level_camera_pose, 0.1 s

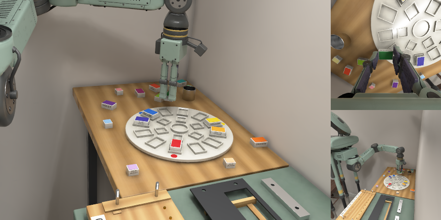R 44 365 898, 1 100 0, -30 1 -95, 35. Camera 438, 4 43 90, 100 -8 0
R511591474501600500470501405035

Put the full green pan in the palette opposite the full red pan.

R520594472501600500484501401030
